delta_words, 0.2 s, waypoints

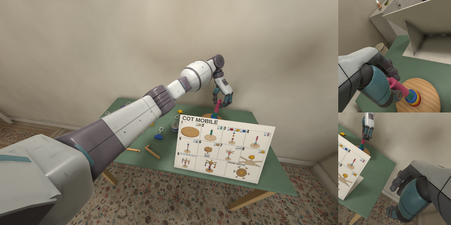R 589 285 120, -1 100 0, 13 0 99, 38, tips 21 29 153, 34 87 154, 9 87 154. L 330 458 598, 0 100 1, -66 -1 75, 23, tips 23 -36 153, 34 -80 155, 9 -80 154. Base. Head 30 42. Camera 645, 0 67 74, 100 0 0

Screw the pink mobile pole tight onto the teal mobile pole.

R left 2 up 1 away 1 tipaway 0t500500500i500500500m500500499 L left 1 near 2 ccw 23 open 6t500503500i500497499m500497500 B500500499 E498501
